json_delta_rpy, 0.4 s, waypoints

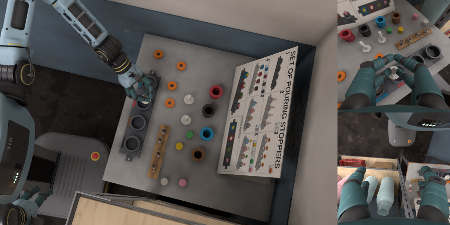R 234 -134 348, 0 0 -100, 0 100 0, 112, tips 19 -66 131, 19 66 131, -19 66 131, -19 -66 131. L 430 301 108, 58 -41 -71, -58 -81 -1, 0, tips 19 7 130, 19 -6 130, -19 -12 131, -19 13 131. Base. Camera 573 -37 1295, -5 24 -97, 99 16 -1

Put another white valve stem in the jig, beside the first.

{"right": {"position": {"x": 0.0, "y": 0.6, "z": 0.1}, "thumb": {"thumb_x": 0.0, "thumb_y": 0.1, "thumb_z": 0.0}, "index": {"index_x": 0.0, "index_y": -0.1, "index_z": 0.0}, "middle": {"middle_x": 0.0, "middle_y": -0.1, "middle_z": 0.0}, "ring": {"ring_x": 0.0, "ring_y": 0.1, "ring_z": 0.0}}, "left": {"position": {"x": -10.4, "y": -11.2, "z": -8.6}, "rotation": {"roll": -0.5, "pitch": 0.4, "yaw": -4.0}, "thumb": {"thumb_x": 0.0, "thumb_y": -2.4, "thumb_z": -0.6}, "index": {"index_x": 0.0, "index_y": 2.7, "index_z": -1.1}, "middle": {"middle_x": 0.0, "middle_y": 5.0, "middle_z": -1.9}, "ring": {"ring_x": 0.0, "ring_y": -5.0, "ring_z": -1.9}}}
